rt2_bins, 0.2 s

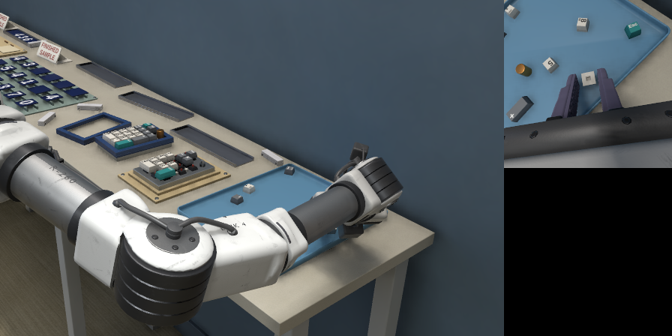R 797 -63 30, 24 67 -70, 94 -34 0, 26. Base. Camera 225 -798 593, 43 78 -45, 88 -47 3

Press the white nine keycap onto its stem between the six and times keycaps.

0 129 130 123 128 128 128 194 128 128 128
